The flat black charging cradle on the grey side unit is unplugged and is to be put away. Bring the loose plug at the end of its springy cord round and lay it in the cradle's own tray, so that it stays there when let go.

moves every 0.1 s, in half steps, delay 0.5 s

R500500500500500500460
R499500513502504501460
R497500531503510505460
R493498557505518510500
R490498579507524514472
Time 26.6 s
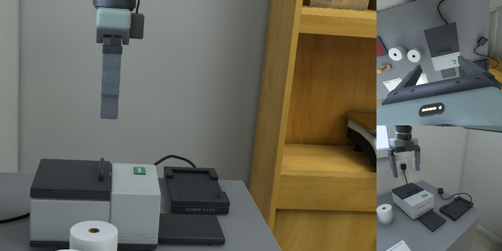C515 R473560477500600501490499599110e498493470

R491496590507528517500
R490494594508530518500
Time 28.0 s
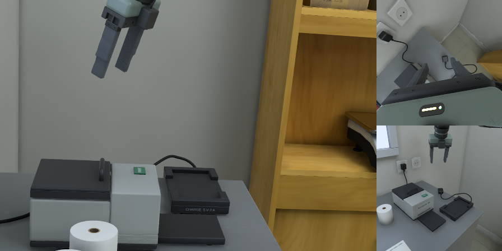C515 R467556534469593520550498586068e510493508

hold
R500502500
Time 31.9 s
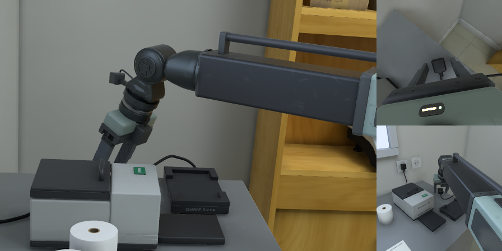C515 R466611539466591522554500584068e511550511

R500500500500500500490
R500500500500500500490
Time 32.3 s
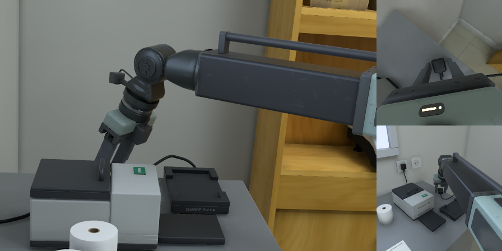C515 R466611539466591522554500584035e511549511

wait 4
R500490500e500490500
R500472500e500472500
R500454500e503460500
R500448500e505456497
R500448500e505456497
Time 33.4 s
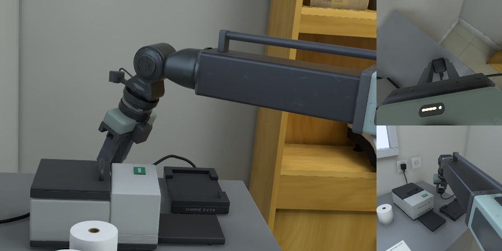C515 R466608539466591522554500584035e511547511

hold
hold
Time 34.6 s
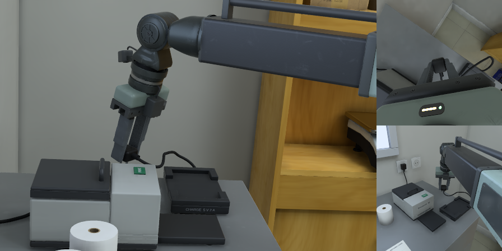C515 R482601534487599510560500580035e512535515

R544490483497438476500
R541488483500438479500
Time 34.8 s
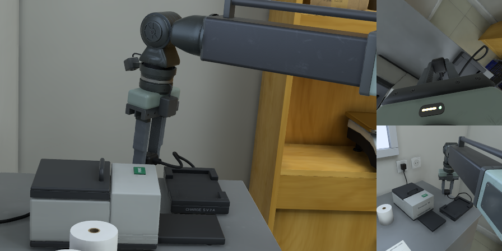C515 R489602532497600503553499585035e513535516

R537488482500440482500
R535488481503438484500
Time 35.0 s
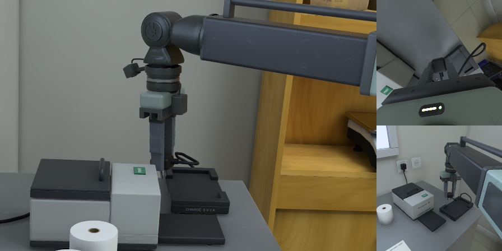C515 R498601529512599497530500596035e512535518

R532488485505440485500
R526490488505452488500
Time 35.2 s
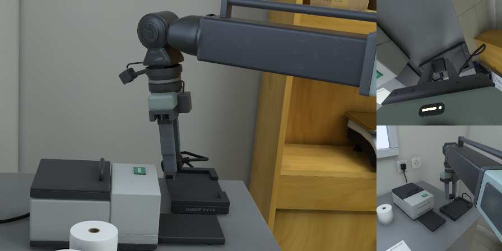C515 R503600527521598499506499600035e511535515

R518492492504466493500
R510494495503482497500
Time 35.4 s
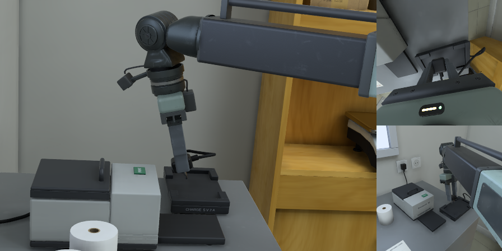C515 R507599525527596505483500599035e511535509

R501498498501494498500
R500500500
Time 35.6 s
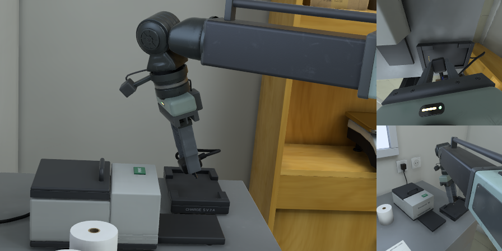C515 R511598523530594513461499592035e513535503

hold
hold
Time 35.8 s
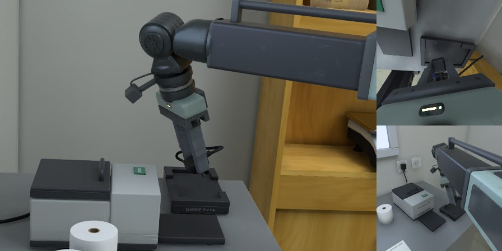C515 R513597523531593519449500586035e515535499

hold
R500500500
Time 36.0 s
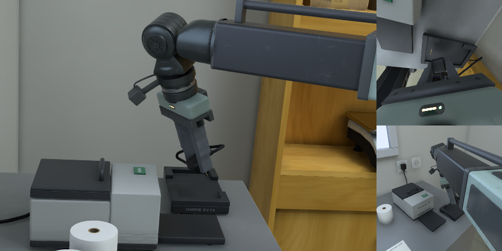C515 R513597522531593520446499584035e515535497

R500502500
hold
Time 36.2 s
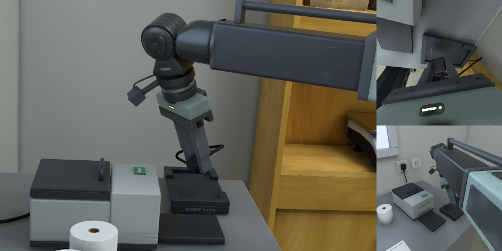C515 R513597522531593520446500584035e515535498

R500504500
R500504500
R500506500
R500506500
R500506500
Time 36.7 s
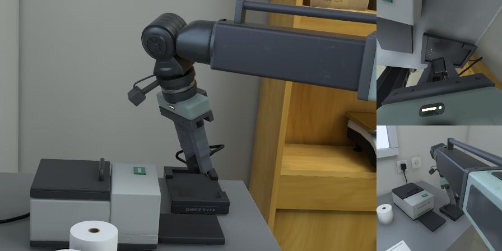C515 R513597522531593520446500584035e515535498

R500508500
R500508500
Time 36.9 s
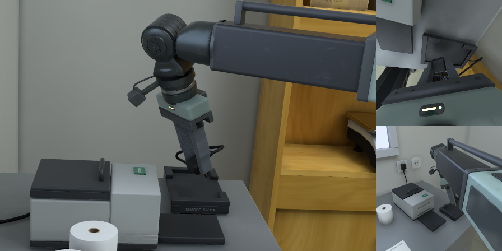C515 R513598522531593520446500584035e515536498

R500508500
R500508500
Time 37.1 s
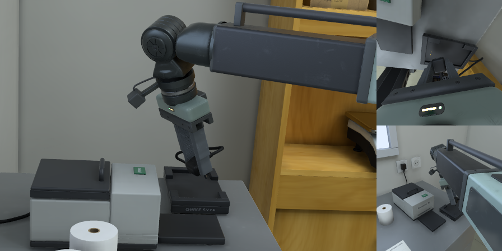C515 R513599522531593520446500584035e515537498

R500510500e500512500
R500510500e500512500
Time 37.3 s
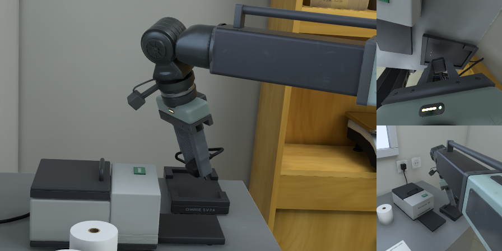C515 R513599522531593520446500584035e515537498

R500510500e500512500
R502510501e500510500
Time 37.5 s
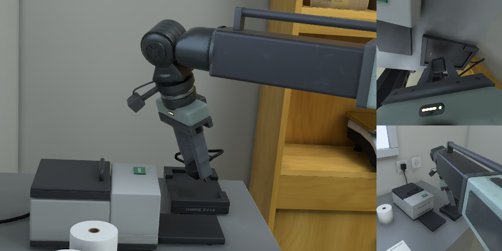C515 R513600522531593520446500584035e515538498

R502510501e500510500
R500508500e500510500
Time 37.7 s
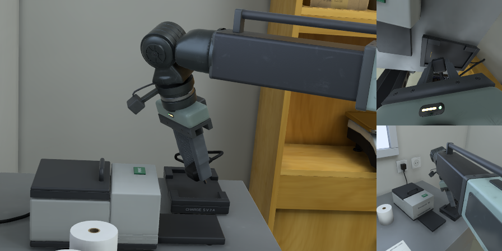C515 R513601522531593520446500584035e515539498

R500508500e498510499
R501508498e500510500
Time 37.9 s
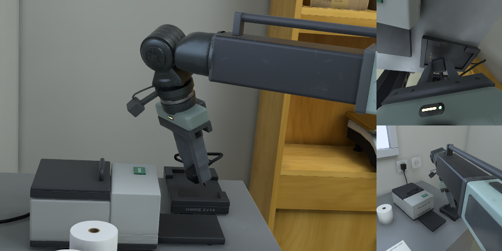C515 R513603522531593520446500584035e515541498

R500508500e500510500
R500508500e498510499
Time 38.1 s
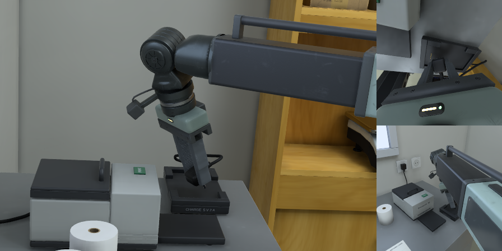C515 R513604522531593520446499584035e515541498

R500508500e500510500
R500500500
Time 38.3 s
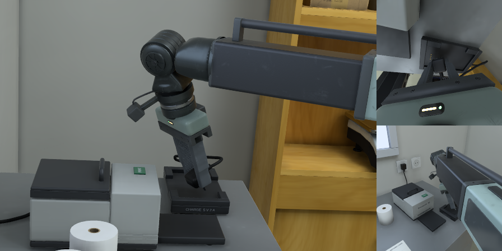C515 R513605522531593520446499584035e515543498

hold
hold
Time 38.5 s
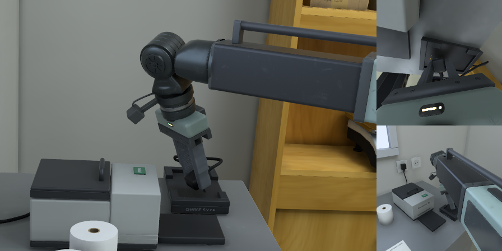C515 R513606522531593520446499584035e515544498

hold
hold
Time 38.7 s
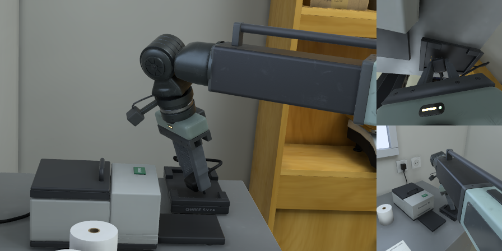C515 R513606522531593521446499584035e515545497

hold
hold
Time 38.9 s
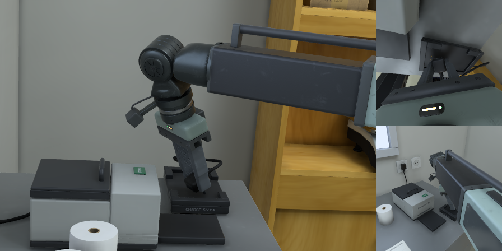C515 R513606522531593521446500584035e515544498

hold
hold
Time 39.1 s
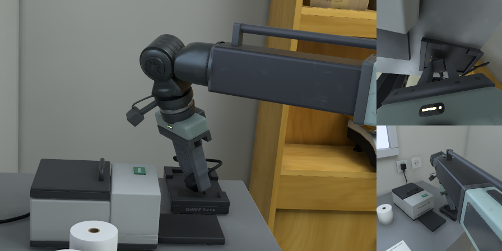C515 R513606522531593520446499584035e515544498

R500500500500500500523
hold
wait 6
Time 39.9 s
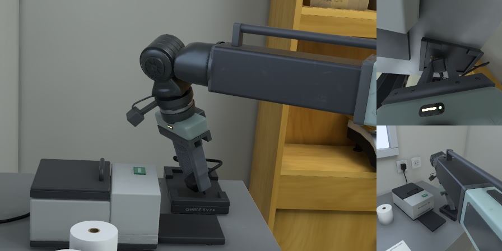C515 R513606522531593520446499584035e515544498

hold
R500494500e500494500
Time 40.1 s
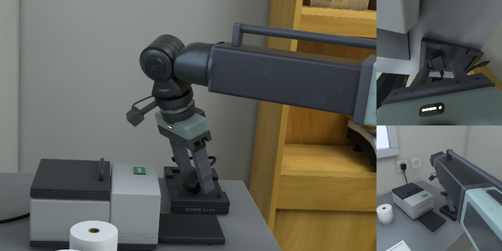C515 R513606522531593520446499584058e515544498

R500480500e500482500
R500466500e500466500
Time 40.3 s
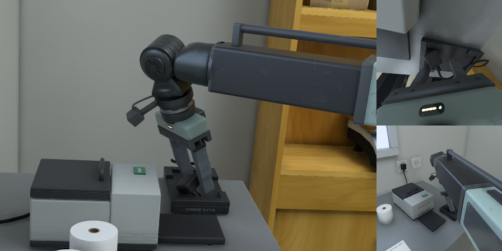C515 R513606522531593520446499584058e515544498

R500452500e496460499
R500444500e493456496
R500444500e494456498
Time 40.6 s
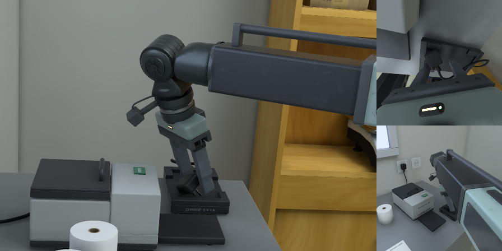C515 R513606522531593520446499584058e515544498

R500446500e498456499
R500446500e498456499
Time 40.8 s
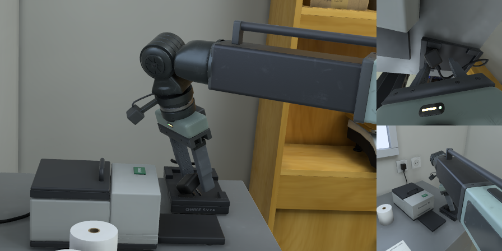C515 R513604522531593520446499584058e515540498

R500446500e498456499
R500448500e500456500
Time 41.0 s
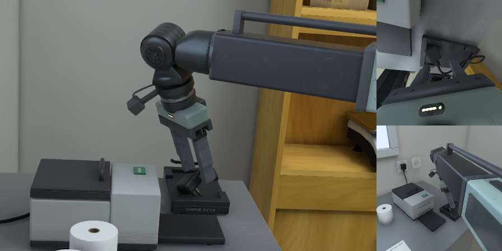C515 R513599522532593521446499584058e515535497

R500450500e502456501
R502460501e507458504
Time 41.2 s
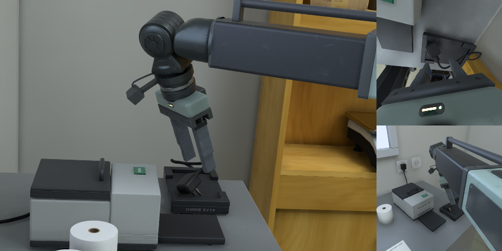C515 R513595522532592521446499584058e514533497

R502474501e507472504
hold
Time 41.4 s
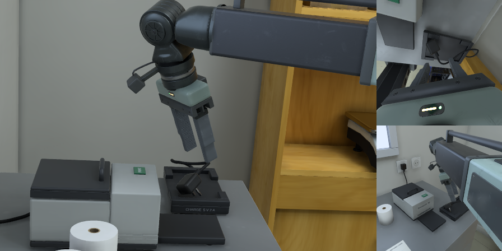C515 R513588522532592521446499584058e514525497

hold
hold
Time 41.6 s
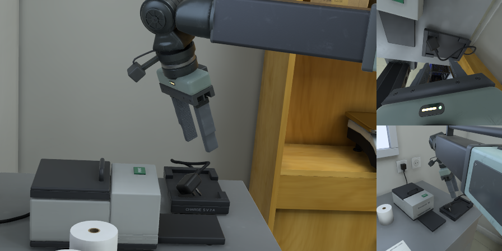C515 R513583522532592521446499584058e514520497

hold
hold
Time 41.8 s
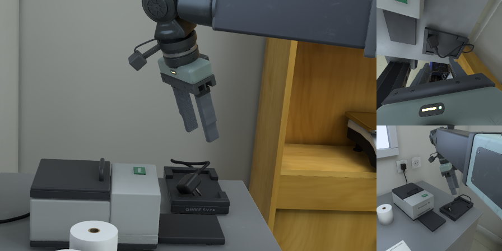C515 R513580522531593521446499584058e515518497

hold
hold
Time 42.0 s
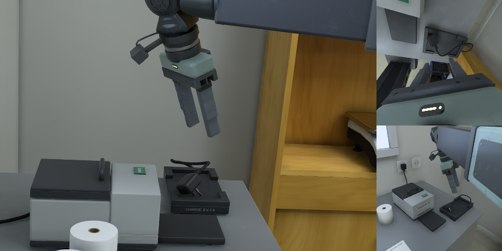C515 R513579522531593520446499584058e515517498

hold
hold
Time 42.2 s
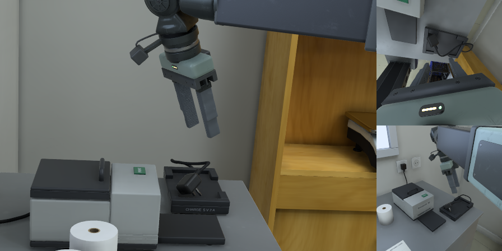C515 R513579522531593520446499584058e515517498

hold
hold
